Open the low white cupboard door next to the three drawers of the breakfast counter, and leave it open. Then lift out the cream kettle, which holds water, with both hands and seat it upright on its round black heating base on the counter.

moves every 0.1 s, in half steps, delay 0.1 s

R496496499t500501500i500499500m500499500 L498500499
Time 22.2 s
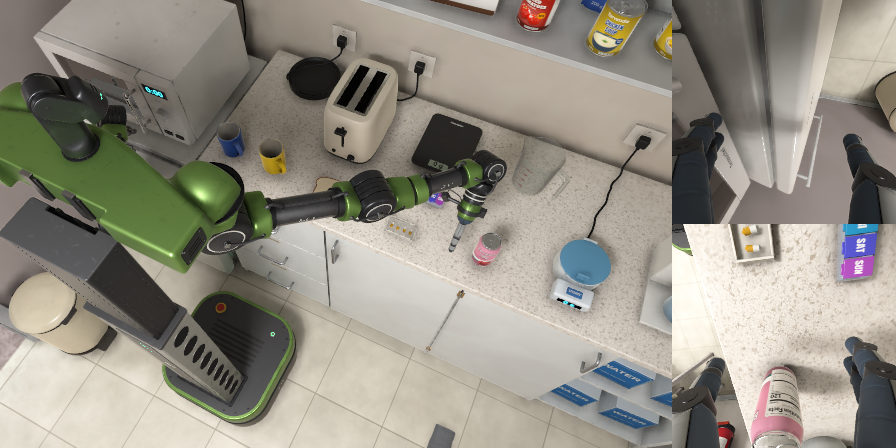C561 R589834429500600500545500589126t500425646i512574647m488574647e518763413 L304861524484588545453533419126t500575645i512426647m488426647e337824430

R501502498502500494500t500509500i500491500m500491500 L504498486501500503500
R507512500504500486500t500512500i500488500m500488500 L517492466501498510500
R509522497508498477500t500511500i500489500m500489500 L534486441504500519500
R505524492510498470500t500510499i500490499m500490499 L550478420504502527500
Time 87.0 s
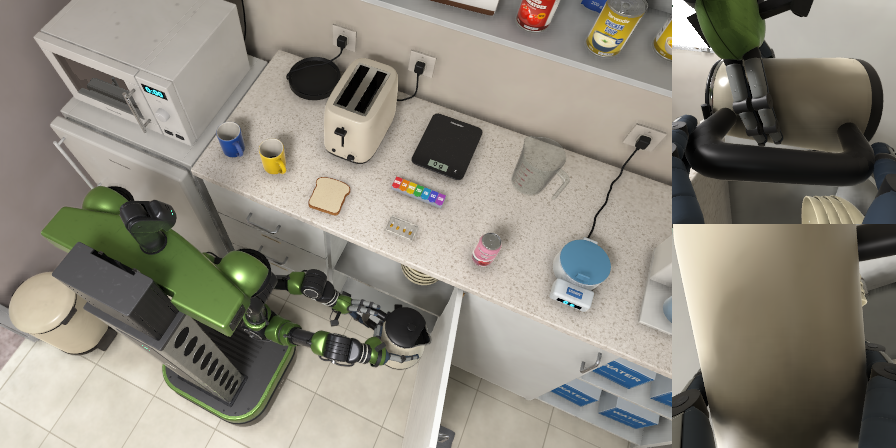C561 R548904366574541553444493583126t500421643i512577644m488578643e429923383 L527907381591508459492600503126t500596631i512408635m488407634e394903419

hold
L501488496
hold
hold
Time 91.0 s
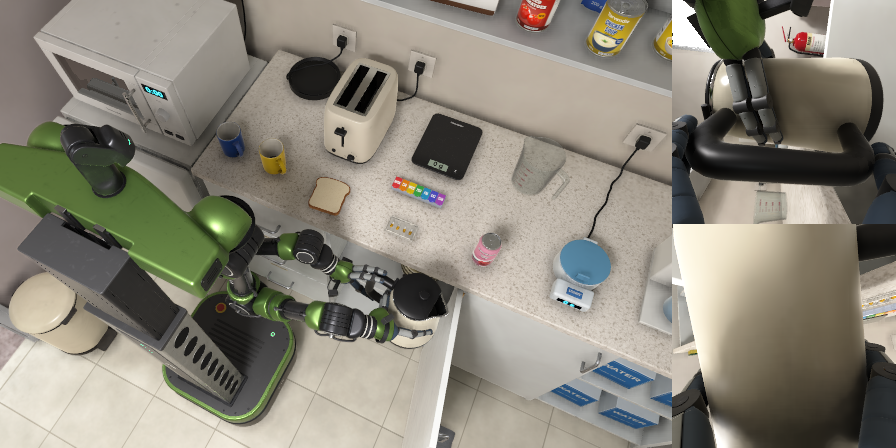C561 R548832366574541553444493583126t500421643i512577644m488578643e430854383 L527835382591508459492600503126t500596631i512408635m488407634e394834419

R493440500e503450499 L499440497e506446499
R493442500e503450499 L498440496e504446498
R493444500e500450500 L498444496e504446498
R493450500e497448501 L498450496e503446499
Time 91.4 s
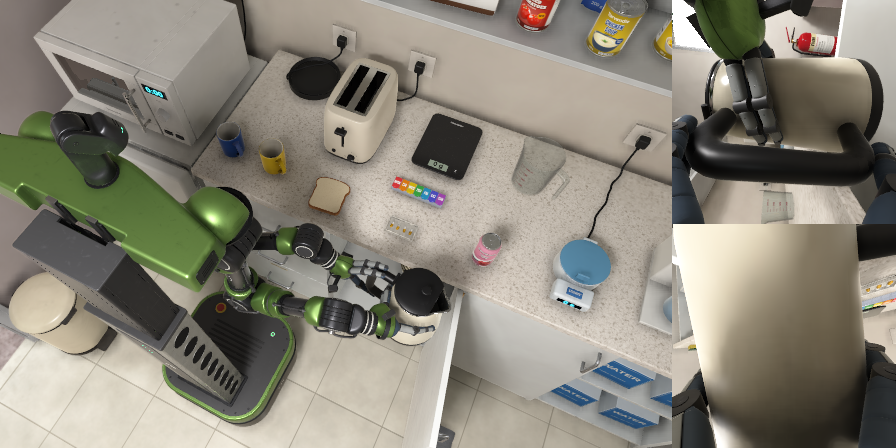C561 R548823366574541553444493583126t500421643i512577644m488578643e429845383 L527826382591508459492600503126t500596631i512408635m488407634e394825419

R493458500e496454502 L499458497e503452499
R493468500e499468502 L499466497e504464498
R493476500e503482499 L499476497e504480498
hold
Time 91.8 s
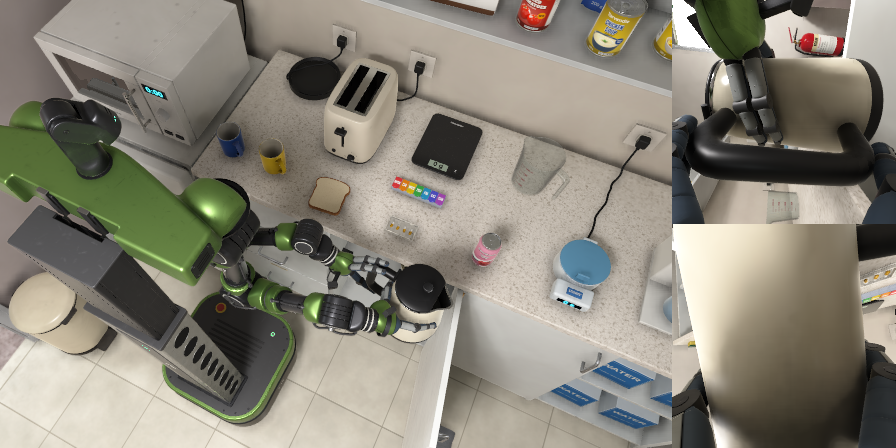C561 R548818366574541553444493583126t500421643i512577644m488578643e428836383 L527821382591508459492600503126t500596631i512408635m488407634e394817419

hold
L499488494
hold
hold
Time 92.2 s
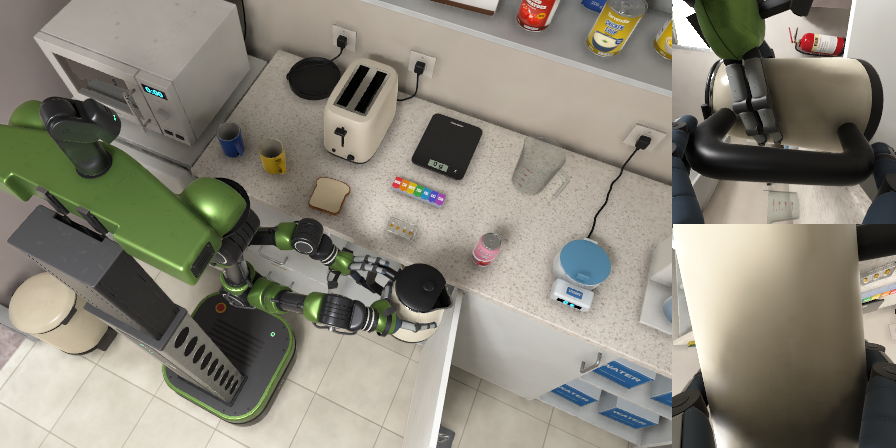C561 R548817366574541553444493583126t500421643i512577644m488578643e428836383 L527820382591508459492600503126t500596631i512408635m488407634e394816419

R497480515498498499500 L501480510499498497500
R503470533498494499500 L505470525499496497500
R508458553499492497500 L510458543499492497500
R512452565499490497500 L512452555501490496500
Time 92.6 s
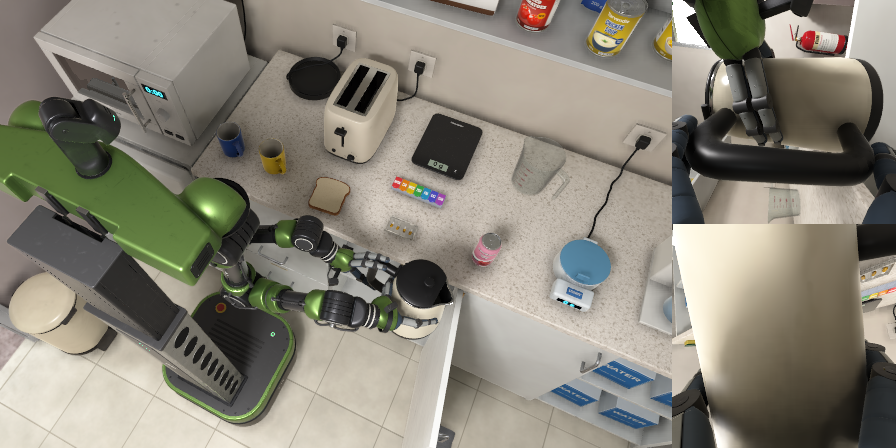C561 R549815371573541555442493581126t500421643i512577644m488578643e430836382 L528818386592508461492600502126t500596631i512408635m488407634e395816420

R514444581499488497500 L513444568501488496500
R516438594500484500500 L514436578501486496500
R515432602500484500500 L512430589499484497500
R514428611499482497500 L510428595499484497500
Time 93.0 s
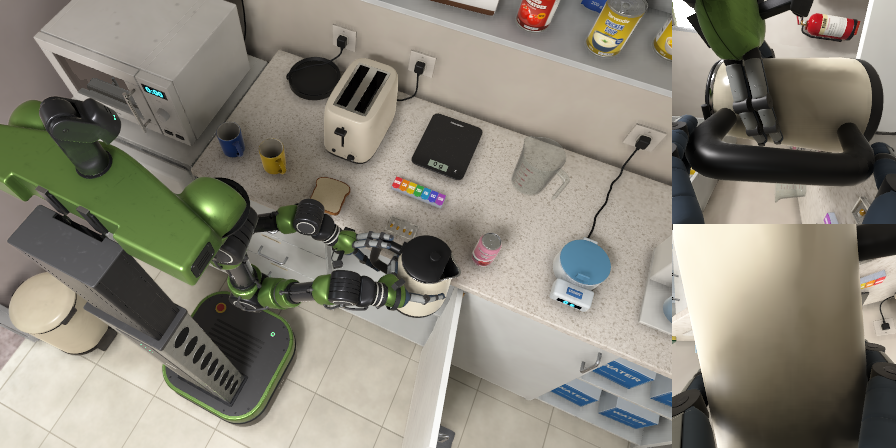C561 R553806386568541561436493577126t500421643i512577644m488578643e438836379 L531809399595508469492600502126t500596631i512408635m488407634e397815424

R509428615499484497500 L507428600501484496500
R502428618499484497500 L501430601501484496500
R495430618501484498500 L495430604501484496500
R489432619501484498500 L487432604501484496500
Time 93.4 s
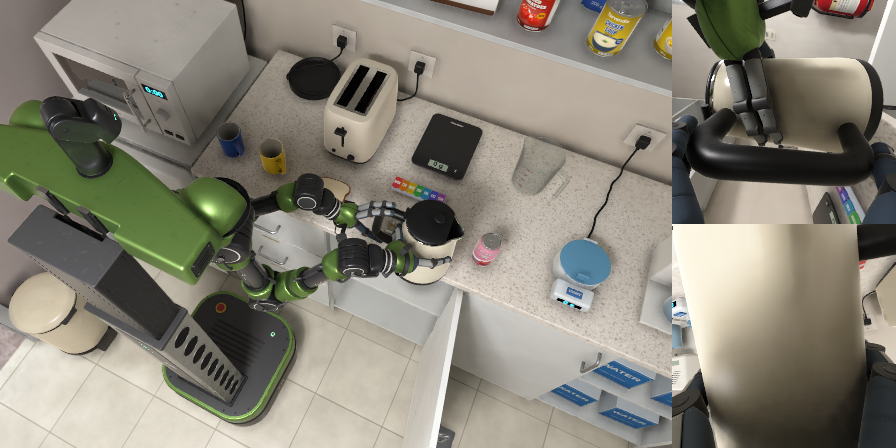C561 R555796407562541567429493570126t500421643i512577644m488578643e450835380 L532799418597508478492600501126t500596631i512408635m488407634e400813429

R482434619501484498500 L483434603501486496500
R478434619499484497500 L477436605502486497500m500501500
R471436617499484497500 L471436603502486497500
R464436617501486498500 L466436604501486496500
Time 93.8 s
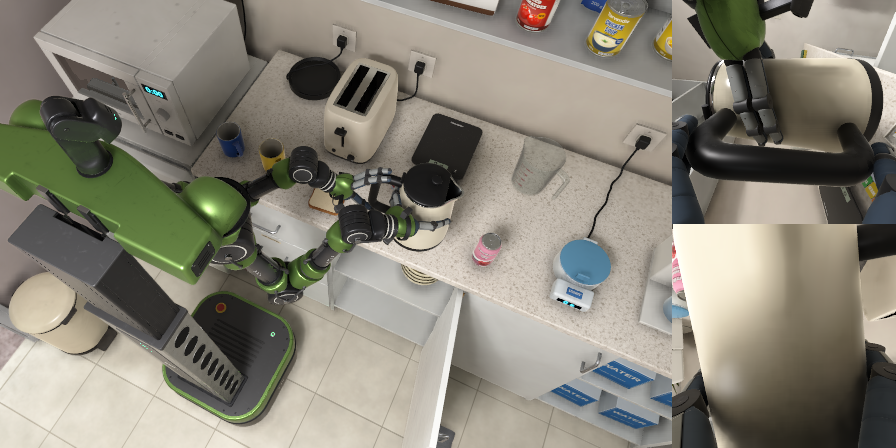C561 R553786428556541572423493563126t500421643i512577644m488578643e461833387 L528789437599508486492600501126t500596632i512408635m488407634e400811436

R458440616501486498500 L461438604501486496500m500501501
R454440615501486498500 L457440603501486496500
R449444615499486497500 L451444602502486497500
R443446613499486497500 L445446600501486496500
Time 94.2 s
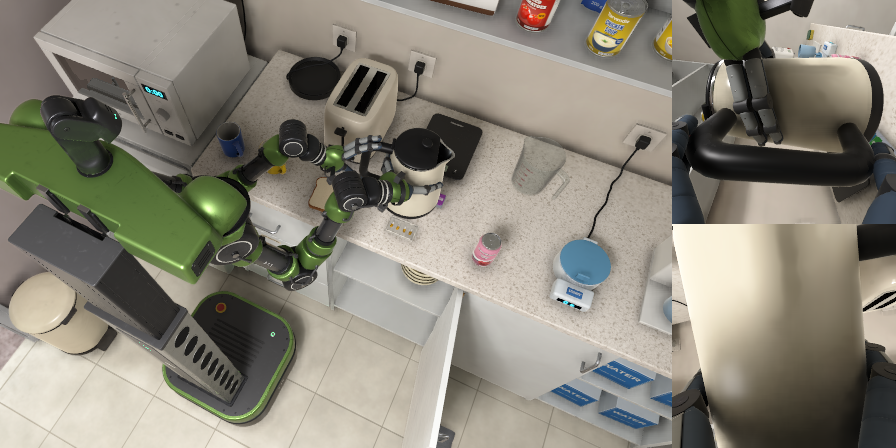C561 R546777449550541576418493557126t500421643i512577644m488578643e468829397 L521780456600508495492600500126t500596632i512408635m488407634e400811443

R437450612501486498500 L440450597501488496500
R431452610501484498500 L435452596502488497500
R428456608501484498500 L429456595501488498500
R421460606501486498500 L426460592502486497500
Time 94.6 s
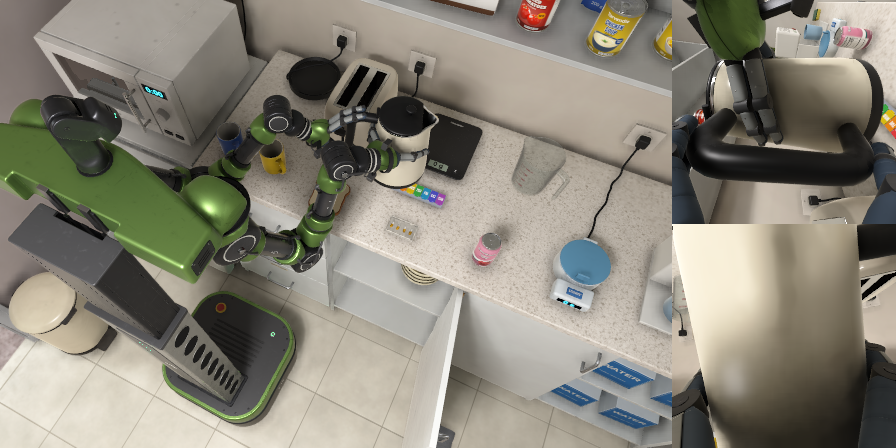C561 R536771469544541580414493550126t500421643i512577644m488578643e470825410 L511773474600508502492600499126t500596632i512408635m488407634e397811451

R418466604501486498500 L422466590501486496500
R415468602499486497500 L418470590502486497500
R410472599499484497500 L415472588502486497500
R406476597501484498500 L412476584502486497500
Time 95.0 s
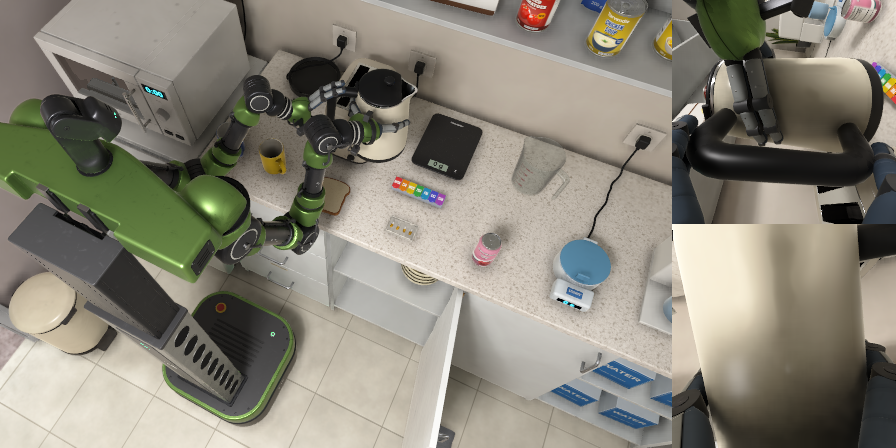C561 R523766488537541583410493543126t500421643i512577644m488578643e466821421 L497769490599508511492600499126t500596632i512408635m488407634e392813458

R403482594501484498500 L409480582502486497500
R401484593501486498500 L406484579501486498500
R398486591501484498500 L404488578501488498500
R397490588501484498500 L402490574502486497500
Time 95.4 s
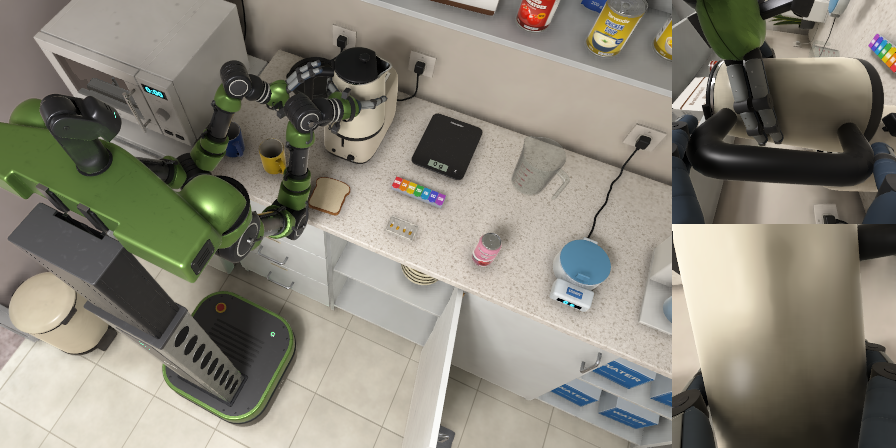C561 R509765503531541586407493537126t500421643i512577644m488578643e460819428 L483768504598508518492600498126t500596632i512408635m488407634e387814463

R395492584501484498500 L399492571502486497500
R391494580499484497500 L399494568502486497500
R388496577501484498500 L395498566502486497500
R387498575501484498500 L393500562502486497500
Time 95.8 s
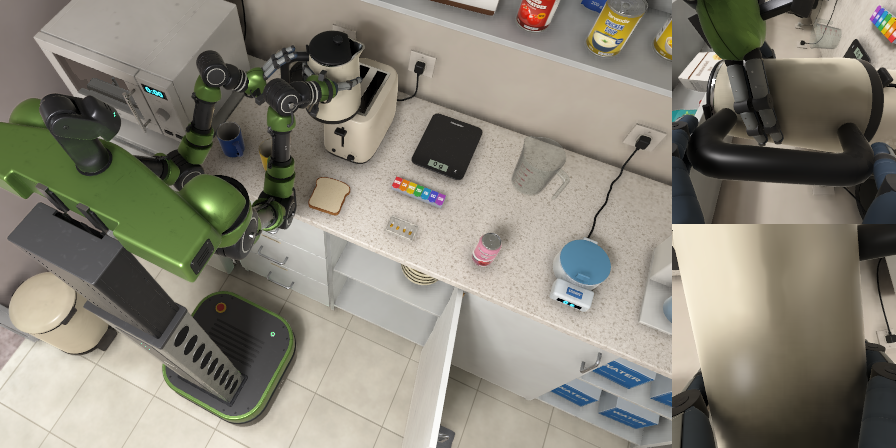C561 R489765520522541588404493528126t500421643i512577644m488578643e449817436 L463768518596508527493600497126t500596631i512408635m488407634e377818469

R387504575501484498500 L393504562502486497500
R390508574501484498500 L398510562501486498500
R397518578501484498500 L404520567501486498500
R407528585501484498500 L415528571504484498500
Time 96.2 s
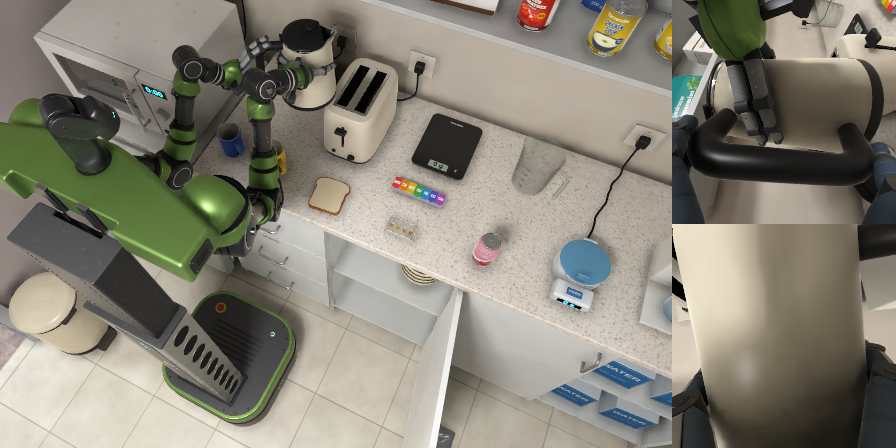C561 R470768534515541590402493519126t500421643i512577644m488578643e441815439 L445771530593508535493600496126t500596632i512408635m488407634e367821472

R424540591501484498500 L434542579504484498500
R442550596501484498500 L453552584504486498500
R466560600501484498500 L476560589501486498500
R487564601501486498500 L495564592501486498500i500501500
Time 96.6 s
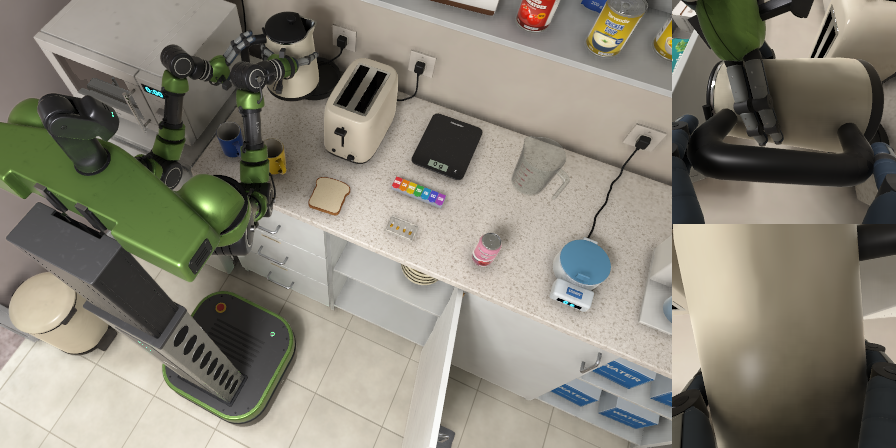C561 R460776550508542591401493512126t500421643i512577644m488578643e437814441 L435779544590508542493600496126t500596632i512408636m488407634e360823471

R508564598503486499500 L516564589503488499500
R524560592503488499500 L533562586504488498500
R535556582503488499500 L544558576504490498500
R541552569501490498500 L548552565504490498500
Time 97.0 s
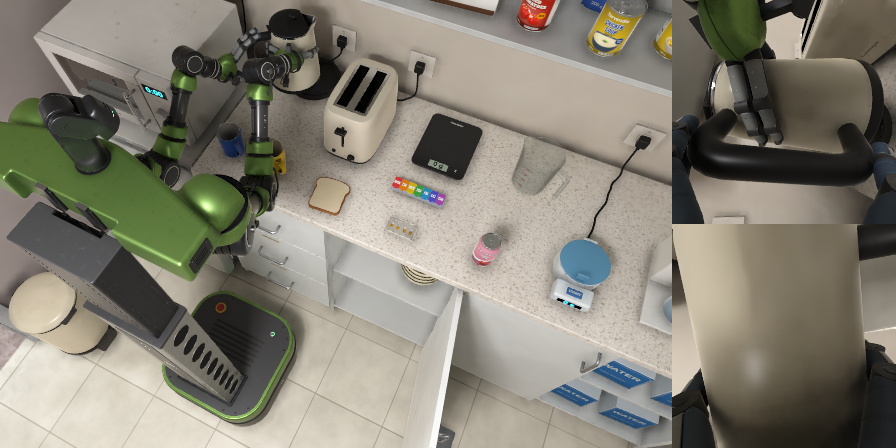C561 R463790570500542591400493503126t500421643i512577644m488578643e440810445 L438793562587508550494600495126t500596631i512409635m488407634e359823473

R541546558501490498500 L549546553503492499500
R541540548501492498500 L548540543503492499500
R535534537503494499500 L544534536503494499500
R531528530503494499500 L538530529504494498500
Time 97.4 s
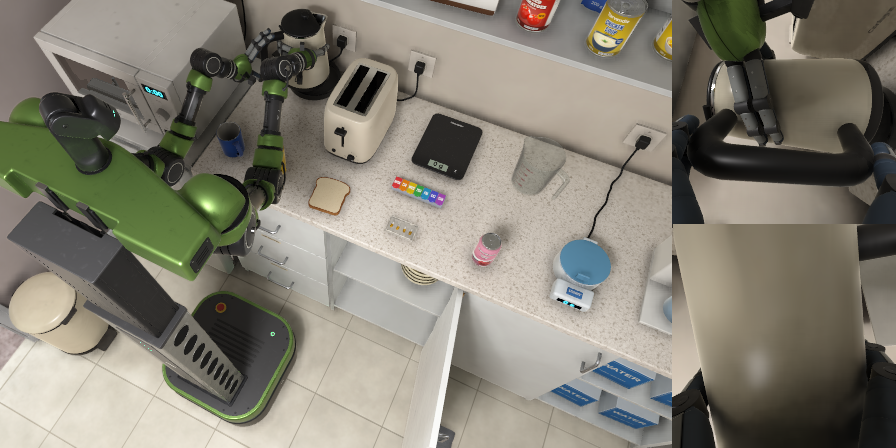C561 R471800581496542591400493499126t500421643i512577644m488578643e444806449 L446803571584508553494600495126t500596631i512409635m488407634e363820475

R525522524502494497500 L532524523
R520514518 L527516517504496498500
R511504509501496498500 L518506509
hold
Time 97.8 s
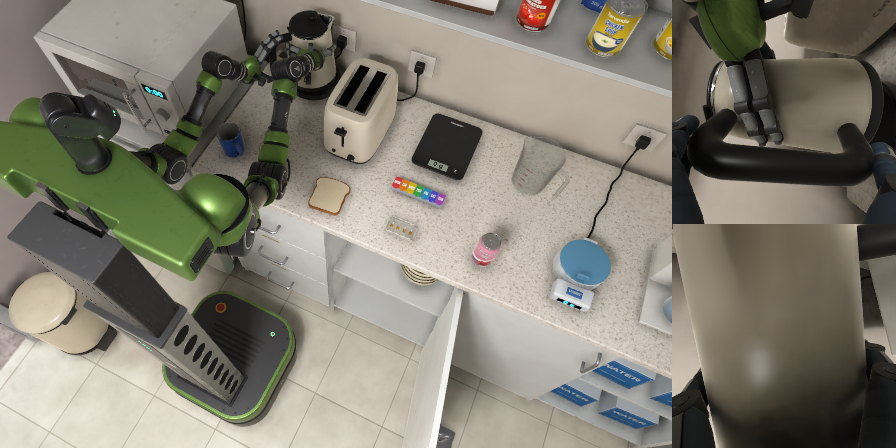C561 R475805585494541591400493497126t500421643i512577644m488578643e447804451 L451808576583508555494600495126t500596631i512409635m488407634e365819476

hold
hold
R499498494 L505500496
R502510494 L509512497502500497500
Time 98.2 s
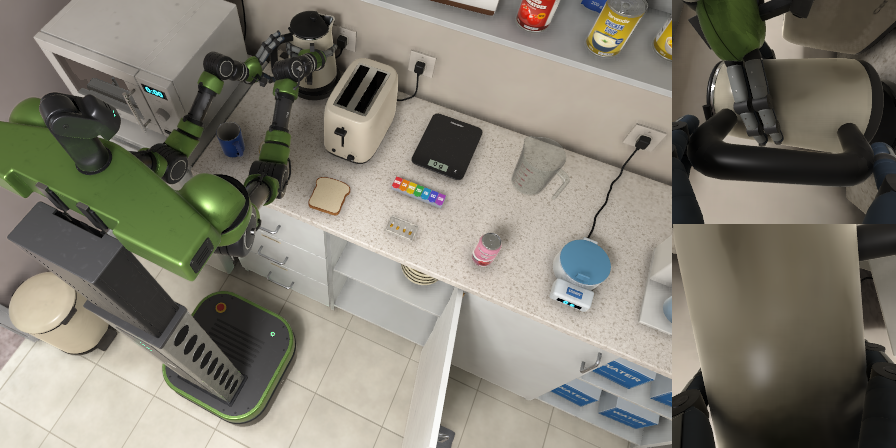C561 R475805585494541591400493496126t500421643i512577644m488578643e447803451 L451808576583508556494600495126t500596631i512409635m488407634e365819476

R504524493502498497500 L512526496502498497500
R504532493 L512534496
R502536497501496498500 L509538497
R501536498501496498500 L508538498502498497500
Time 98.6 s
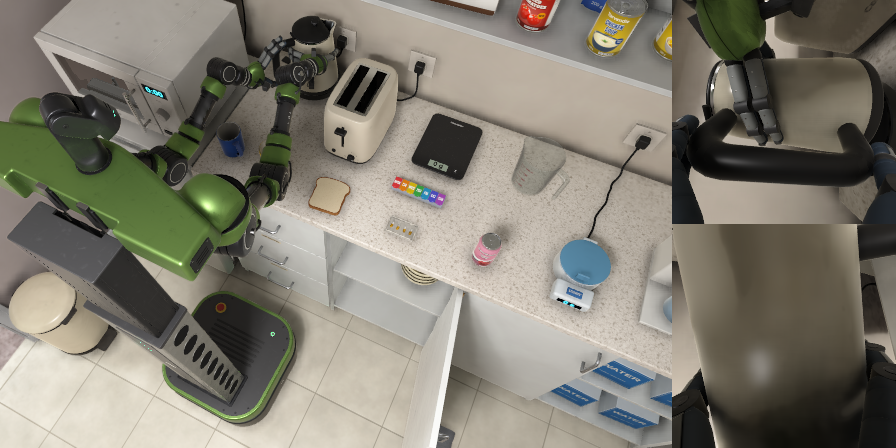C561 R476812585493541591400494496126t500421643i512577644m488578643e448805449 L452815576582507557495600495126t500596632i512409635m488407634e364820474

R499530504 L507532504
R498524511 L504524512
R497512519 L503514521
R494506524 L500506526503500499500
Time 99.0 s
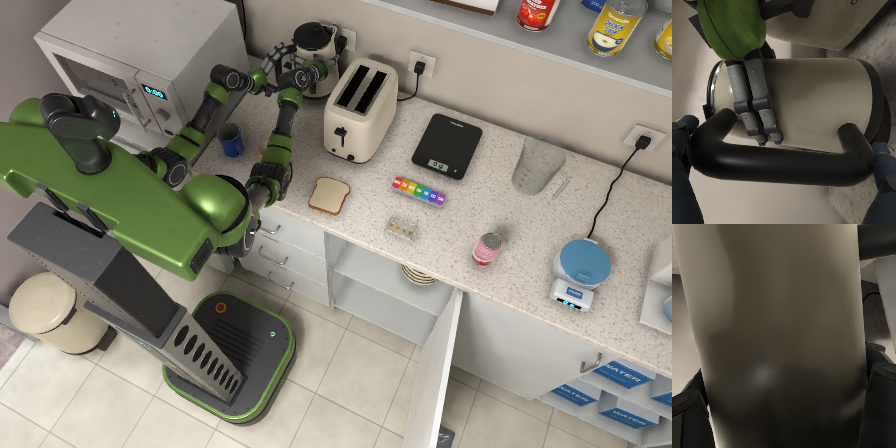C561 R477819588493541591400494495126t500421643i512577644m488578643e448803450 L453822577582507557495600495126t500596631i512409635m488407634e364820474

R494496527 L499498531
R491494528 L499494531
R491494528 L499492531
R493492526 L500492529
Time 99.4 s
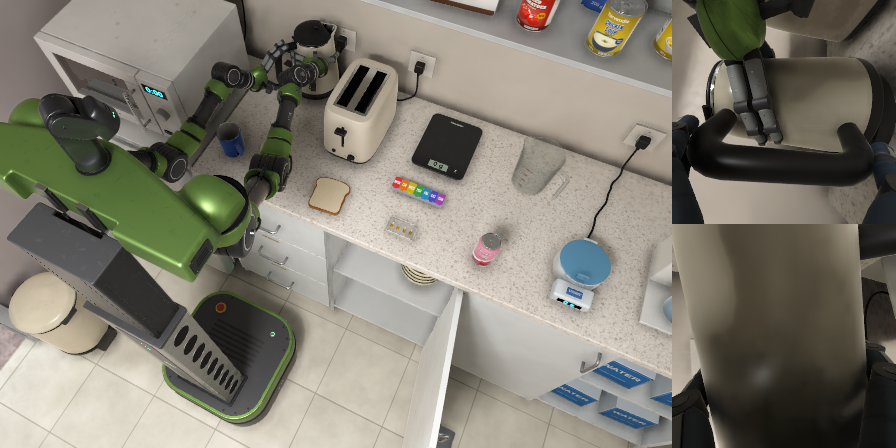C561 R477820593494541591400494495126t500421643i512577644m488578643e448797455 L453823583582507557495600494126t500596632i512409635m488407634e365818478

R493492522 L499492523
R492490516 L500490519
R492492509i500482506
hold
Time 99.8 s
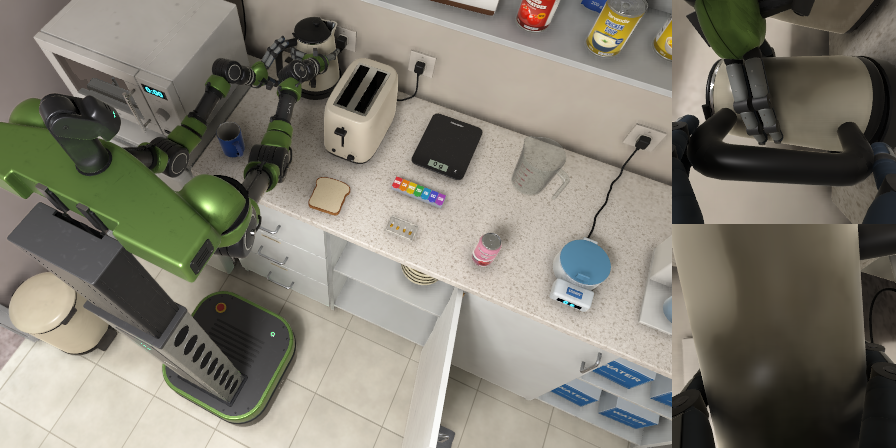C561 R477820596494542591400494496126t500421643i512577644m488578643e448793458 L453823586582507557495600494126t500596632i512409635m488407634e366816480

hold
R491490499
hold
hold
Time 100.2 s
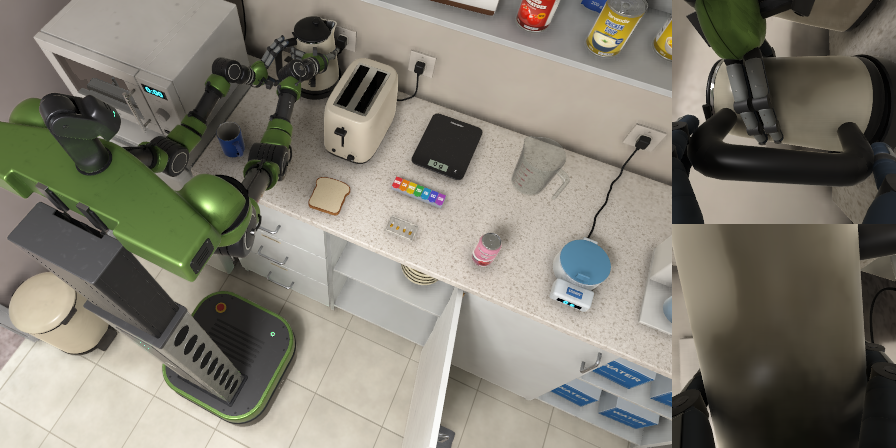C561 R476820596494542591400494496126t500421643i512577644m488578643e448792459 L452823587582507557495600494126t500596632i512409635m488407634e366816480

L501490498
R494490498
R493490500 L501490503
R491490506 L498490506
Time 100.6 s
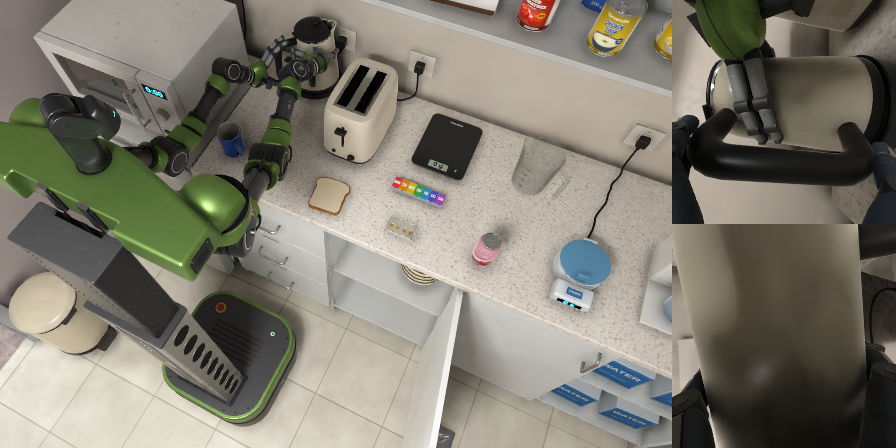C561 R476820596494542591400494496126t500421643i512577644m488578643e448792459 L452823586582508557495600494126t500596632i512409635m488407634e366816480

R490492508 L499492509
R491494506 L499494509
R492498502 L499498504
R493502500 L499502502
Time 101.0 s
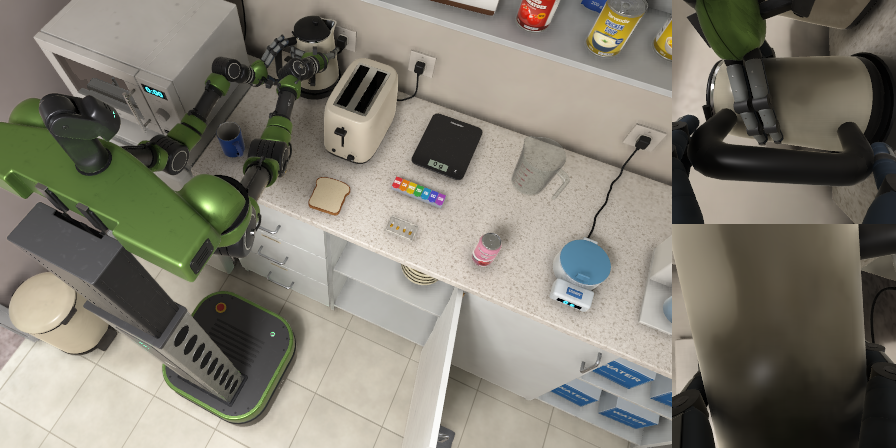C561 R476820598494542591400494496126t500421643i512577644m488578643e448790460 L452823588582507557495600494126t500596632i512409635m488407634e366815481

R491506499 L500506500
R493510500 L500508500m500502501
R493514500 L500510500t500496503
R493516500 L501512503i500501501m500503502
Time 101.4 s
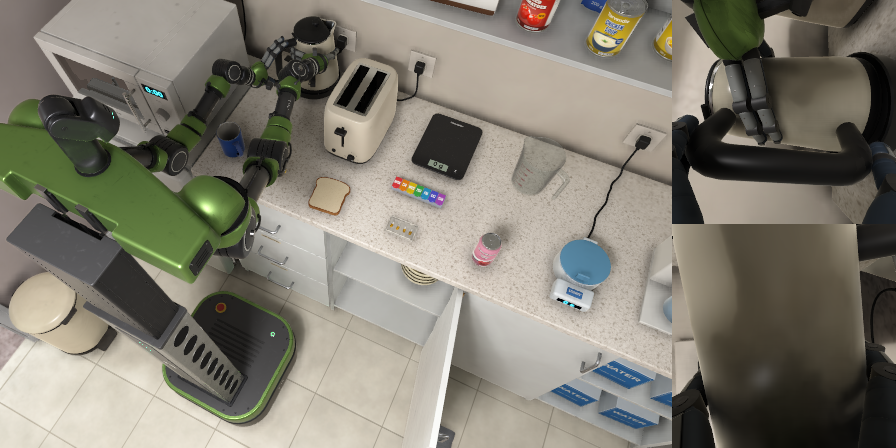C561 R476821597494541591400495496126t500421643i512577644m488578643e448789461 L452825588582506557495600496126t500595632i512409635m488406634e366815481

R493518500 L501514503
R493520503 L501514503i500502502m500504503
R493522503 L501514503t500498501i500503502
hold
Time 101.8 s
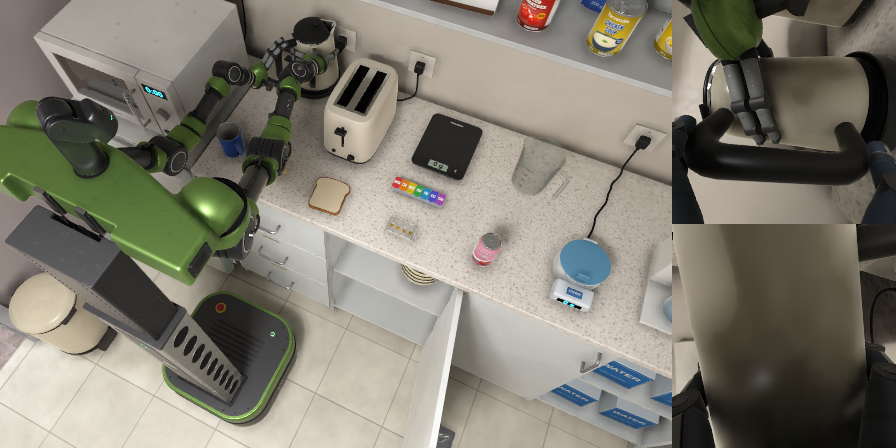C561 R476821597494540591400495496126t500421643i512577644m488578643e449788461 L452825587582506557495600497126t500594633i512407635m488404633e366815481

Lt500499500m500507504
Ri500479506m500482506 Li500504503
Lt500500501i500505503
hold
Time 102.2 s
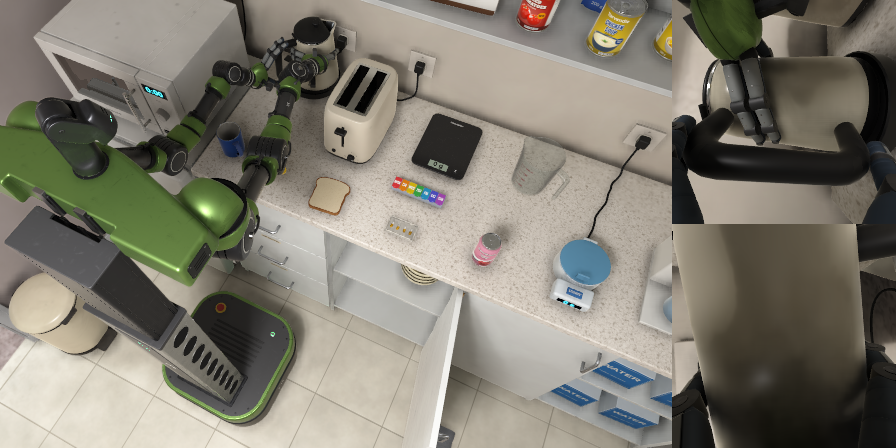C561 R476821597494540591400495496126t500421642i512577644m488578643e449787462 L452825588582506557495600497126t500594633i512407635m488405633e366815482

R493516503 L501506503t500500501m500507504
R492506502 L501498503
R492498502 L501490503t500499500
R492490502 L501484503
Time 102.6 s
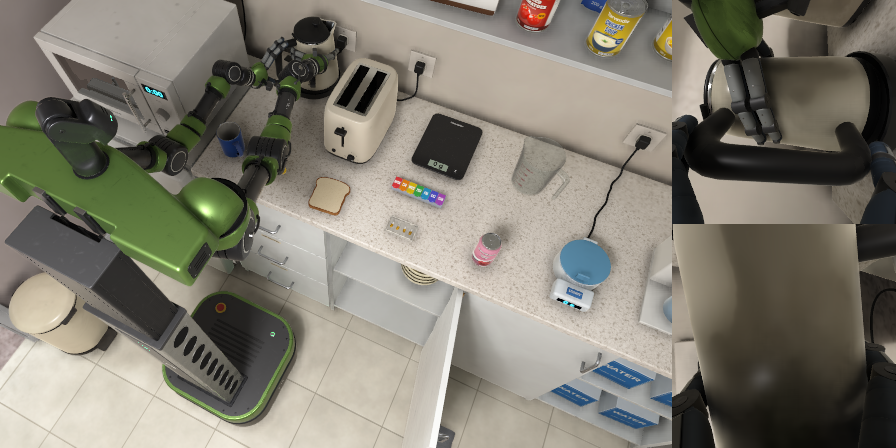C561 R476821597494541591400494496126t500421643i512577644m488578643e449788461 L452825588582506557495600496126t500596632i512409635m488407634e366815482

R490486501 L499482502i500503502m500504503
R488482500 L496480499t500497502i500502501
R485482497 L492482497i500501501
R482484498 L491484496
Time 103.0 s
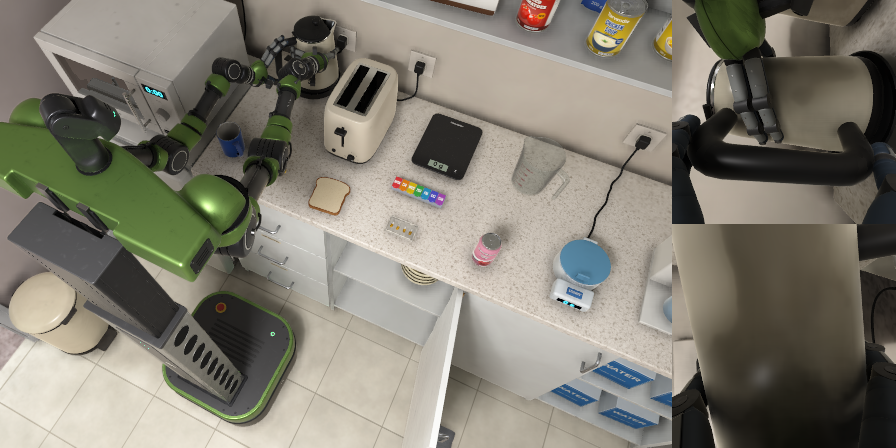C561 R476820598494542591400494496126t500421643i512577644m488578643e448790460 L452823588582507557495600495126t500596631i512410636m488408635e366815481

L492488497
Li500499499m500502501
hold
hold
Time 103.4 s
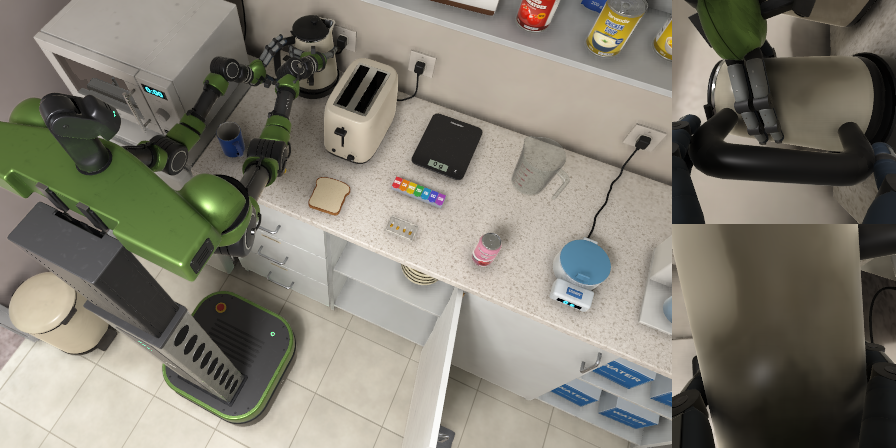C561 R475820598494542591400494496126t500421643i512577644m488578643e448790460 L451823588582507557495600494126t500596631i512410636m488408635e365815481

hold
R492486497 L499488497
R492484495 L499484497
R487484494 L495486497506500499500
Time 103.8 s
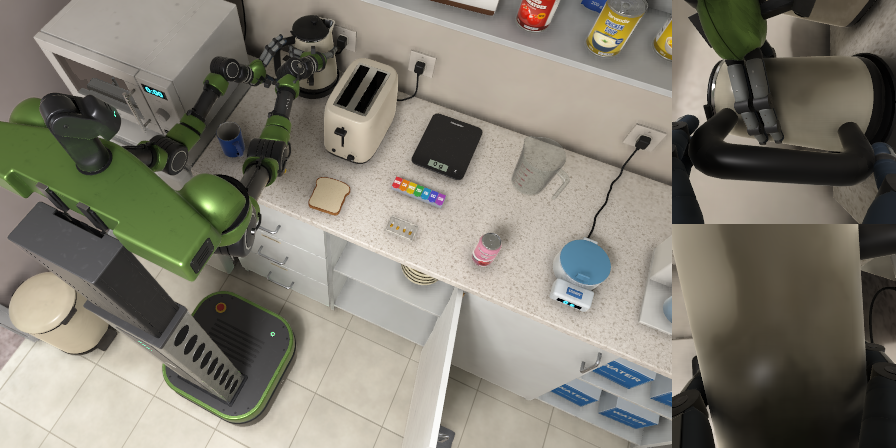C561 R475820598494542591400494496126t500421643i512577644m488578643e448790460 L451823588582507557495600494126t500596631i512409635m488408635e365815481

R484486495506496499500 L492488497
L492492497t500496503m500501501
R488490497 L497492498
R492494497 L499496497
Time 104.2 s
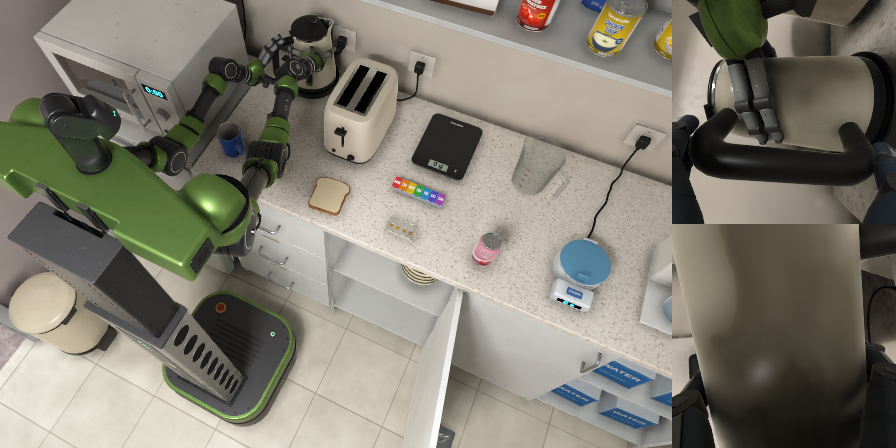C561 R474820598494541591400494496126t500421643i512577644m488578643e447791460 L450823588582506558496600495126t500597631i512409635m488408635e364816481

R493498496 L501502498
R495502497 L501504498
R495502497 L501506498
R494504498 L501506498m500501500
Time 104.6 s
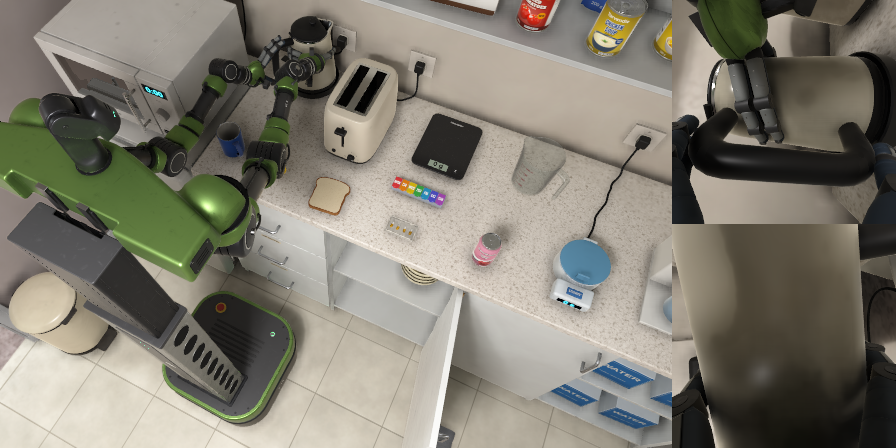C561 R474821598494540591400494496126t500421643i512577644m488578643e447791460 L450824588582506558496600496126t500597631i512409635m488408635e364816480

R494508498 L503508499
R493508500 L502508501
R493508500 Lt500495503i500502501m500503502
R493508500 L500506500i500503502
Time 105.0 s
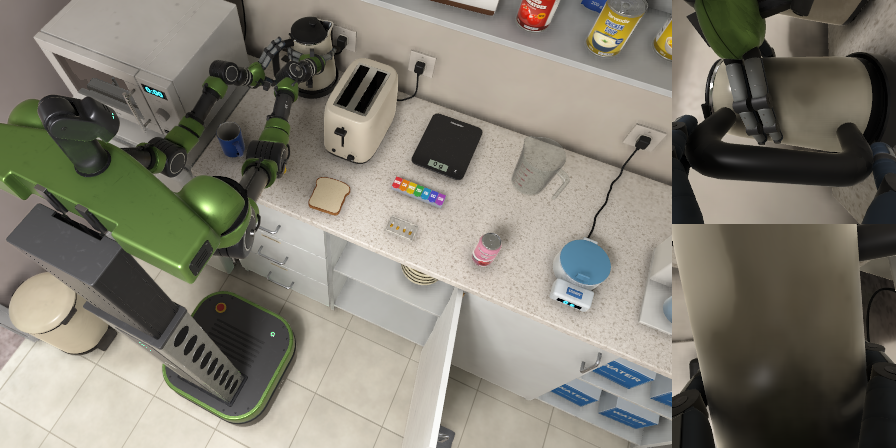C561 R474821597493539592400494495126t500421642i512577644m488578643e447790460 L450825588582505558495600497126t500595632i512408635m488407634e364816481

Li500504502
Lt500497502m500504503
Li500504503m500505503
hold
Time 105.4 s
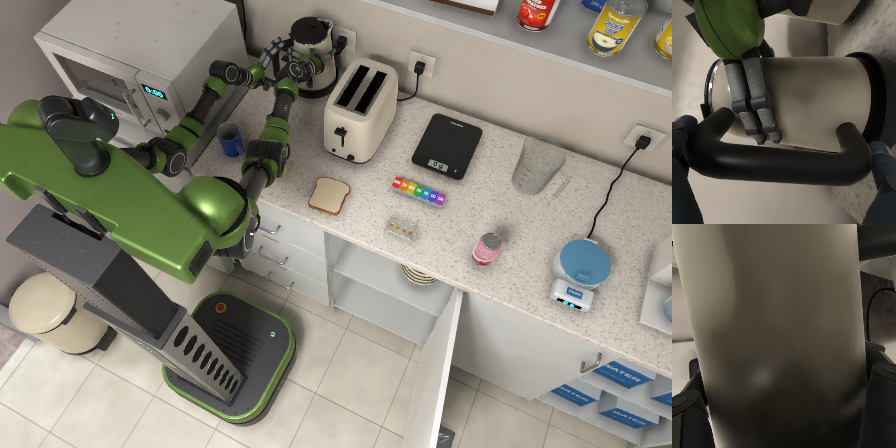C561 R474821598493539592400494495126t500421642i512577644m488578643e447790460 L450825588582506558495600497126t500594632i512408635m488406633e364816481

Rt500520507i500485505m500487505 Lt500499501i500503502m500504503
R496506499t500507503i500495502m500496502 Li500501501m500501501
R496504499t500499500i500501500m500501500 L500502500t500501499i500499499m500499499
R497502501t500498499i500502499m500502499 L500500500t500502498i500498498m500497498
R497500501t500498499i500503498m500503498 L500498500t500504498i500496498m500496498
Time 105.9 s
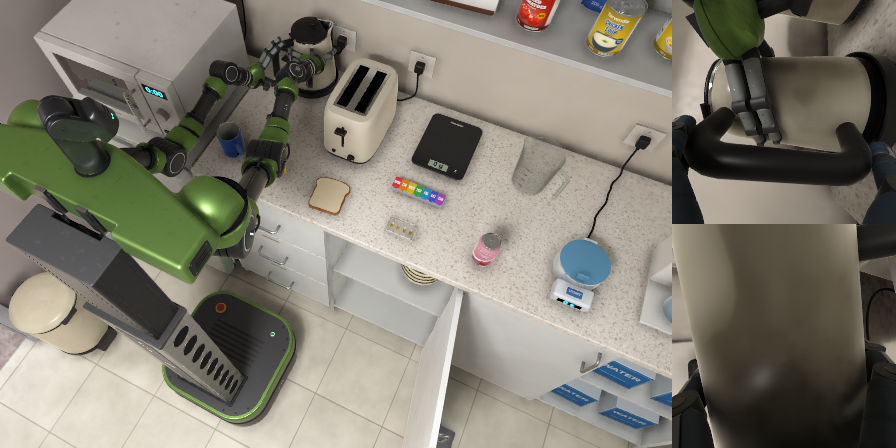C561 R474821598493540592400494495126t500417641i512579644m488580642e447790460 L450825588582506557495600497126t500595632i512407634m488405633e364816481

R498500499t500498498i500504497m500503497 Lt500506496i500495497m500494496
Rt500493495i500510493m500509494 Lt500509493i500491494m500493495
Rt500492494 Lt500505496i500494496m500496497
R499496494t500492494i500507496
